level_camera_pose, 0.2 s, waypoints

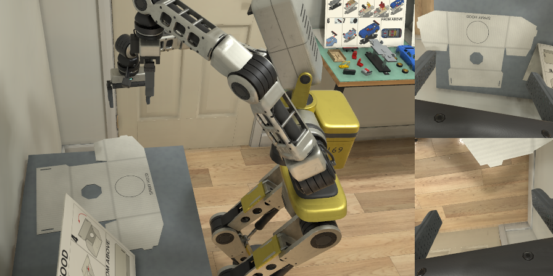R -176 936 1244, 0 100 0, -96 0 -27, 110. L -88 655 978, 0 100 0, 11 0 -99, 110. Base. Camera 1068, 6 65 76, 100 -9 0
R456734561500600500404500473110 L478664494500600500511500401110 B500500500

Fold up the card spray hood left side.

L478665493500600500514500401110
